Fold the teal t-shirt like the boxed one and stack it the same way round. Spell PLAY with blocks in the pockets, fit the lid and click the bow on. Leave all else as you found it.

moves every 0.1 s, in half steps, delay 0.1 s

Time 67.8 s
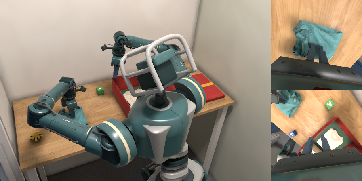C538 R475712550488599493514509599028e551684566 L418755515500600500543500410014e407684442

L497500506501500501500
L494502511506500503500
L491504517508500503500
L488504519510500505500
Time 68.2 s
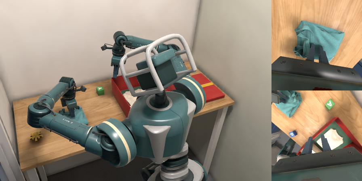C538 R475712550488599493514508599028e551684566 L417755516499600503543503410014e407684442

L485502528513502507500
L482502533517502509500
L481504535517500509500
L481504535514498506500
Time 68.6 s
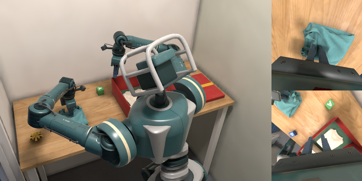C538 R475712550488599493514508599028e551684566 L415755521495599511542512410014e407685442

L482504533510500505500
L484504532506500503497
L484504532503500503509
L485504531
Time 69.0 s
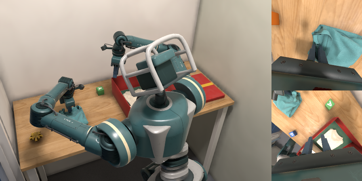C538 R475712550488599493514508599028e551684566 L410756529491598518542520412011e408687445

L485504531
L485502531
L486492529
L488482525
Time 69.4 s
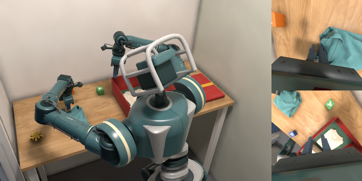C538 R475713550488599493514508599028e551684566 L407757536491598519542521412013e410688451

L493472515
L497468506
L502468493
L506470486
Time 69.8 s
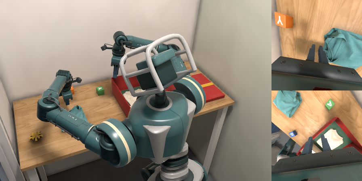C538 R475712550488599493514508599028e551684566 L406751538491598519542521412013e412687454

L507468485
L509470486
L507472485e496478484
L507476487e498480486
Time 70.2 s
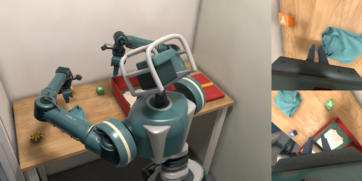C538 R475712550488599493514509599028e551684566 L407745535491598519542521412013e411684450

L506480489e499482490
L505484490e497492491
L502488493e497496491
L502492496e499496496
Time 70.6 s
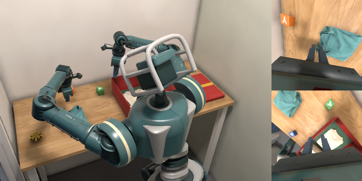C538 R475713550488599493514509599028e551684566 L409741533491598519542521412013e410680448

hold
hold
L500500500
hold
L501500499500500500503
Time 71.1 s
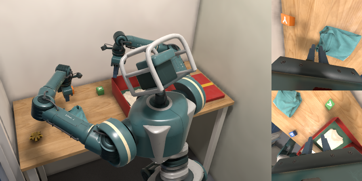C538 R475713550488599493514508599028e551684566 L409740532491598519542521412013e410680447

L506500492
L509500483500500500506
L514500471
L520502460501500501508
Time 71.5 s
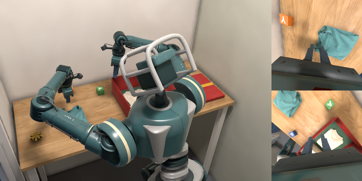C538 R475713550488599493514509599028e551684566 L410740531491598519542521412022e409679446

L525504448
L529504440503500500509
L530502436
L530504436503500500507
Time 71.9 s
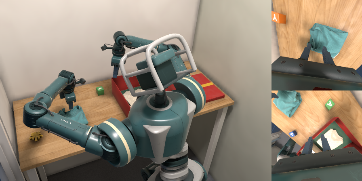C538 R475713550488599493514509599028e551684566 L415741519490597521542523412039e406678436

L531510437
L531518440e493498452
L525528451
L517536465
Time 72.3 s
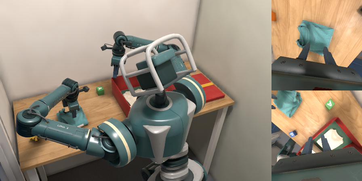C538 R475713550488599493514509599028e551684566 L422743506490597522542524412046e404678425

L509540480
L505538490
L503530497
L500520500
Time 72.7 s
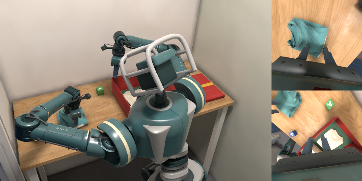C538 R475712550488599493514509599028e551684566 L424751502490597521542524412046e403681422

L499510501
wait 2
L500500500
L500502500
L500508500
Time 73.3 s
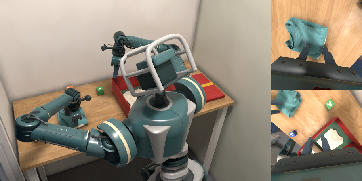C538 R475712550488599493514508599028e551684566 L423753502490597521542524412046e402682422

L501512499
L501512499
L501510499
L500512500
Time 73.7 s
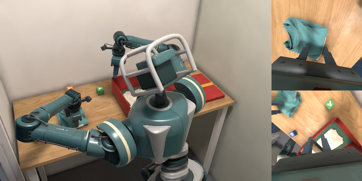C538 R475712550488599493514508599028e551684566 L424755502490597521542524412046e402683422

L500512500
hold
L500502500
L500504500
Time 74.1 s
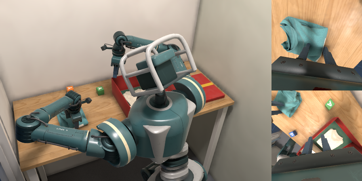C538 R475713550488599493514508599028e551684566 L424757502490597521542524412046e402684423

L500506500
hold
L500502500
L500504500
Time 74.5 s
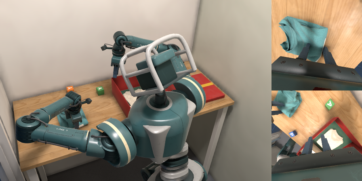C538 R475713550488599493514508599028e551684566 L424758502490597521542524412046e402684423

hold
L500504500
L500504500
hold
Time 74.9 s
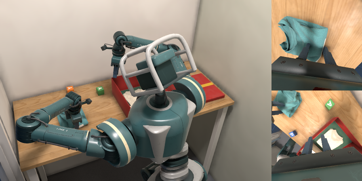C538 R475712550488599493514508599028e551684566 L424758502490597522542524412046e402685423

L500502500
hold
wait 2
L500504500
L500508500
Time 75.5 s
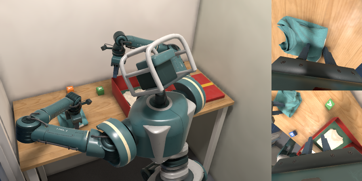C538 R475712550488599493514508599028e551684566 L424759502490597521542524412046e402685423

L500508500
L500508500
hold
hold
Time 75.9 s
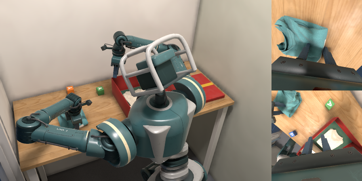C538 R475712550488599493514508599028e551684566 L424761502490597521542523412046e402686423

hold
L499502501
L499504501
L500504500
hold
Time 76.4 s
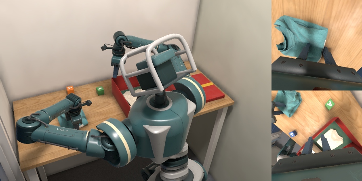C538 R475712550488599493514508599028e551684566 L424761502490597522542524412046e402686424

L500502500
hold
L500502500
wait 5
L500502500500500500494
hold
L499502501501500501494
